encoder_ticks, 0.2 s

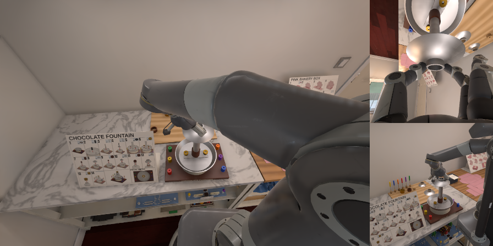R joints -35 -3 6 119 -64 89 -3, 445 116 333, 33 -51 -80, 85 52 2, 40, tips 0 -23 176, 30 106 172, 0 40 178, -30 94 176. Torso joints 771. Base. Camera 21 160 782, 70 3 -71, 4 -100 0
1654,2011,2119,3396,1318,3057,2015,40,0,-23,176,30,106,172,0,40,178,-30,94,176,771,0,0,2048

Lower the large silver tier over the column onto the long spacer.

1655,2016,2119,3407,1321,3042,2033,25,0,-9,171,30,108,171,0,16,172,-30,94,176,771,0,0,2048
